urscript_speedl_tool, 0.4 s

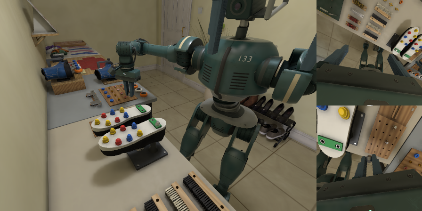R -139 341 680, 1 100 0, -91 1 42, 16. L 136 46 225, 0 100 0, -74 0 68, 110. Base. Camera 527, 0 52 86, 100 -1 0

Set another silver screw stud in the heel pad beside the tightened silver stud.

speedl(in_tool([0.087, -0.131, -0.081, 0.00, 0.01, -0.71]), a=5) # right
rq_move(255) # right
speedl(in_tool([0.000, 0.000, 0.000, 0.00, 0.00, 0.00]), a=5) # left
rq_move(0) # left
set_base([0.000, 0.000, 0.000])
